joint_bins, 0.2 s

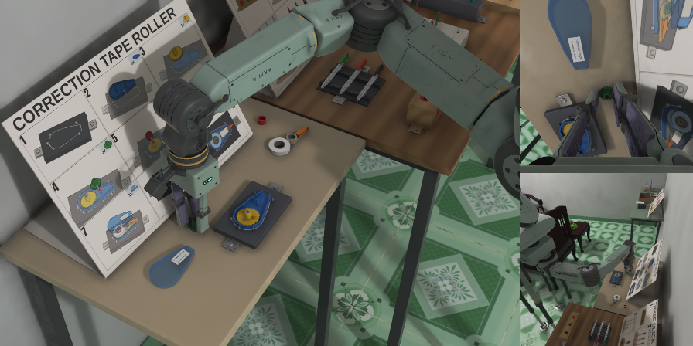R joints 12 106 -94 92 -74 85 -4, 672 312 804, 0 0 -100, 99 -12 0, 24. Torso joints 553. Camera 61 898 1755, 44 -55 -71, -78 -62 -1

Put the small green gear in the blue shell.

128 128 128 128 128 128 128 18 128
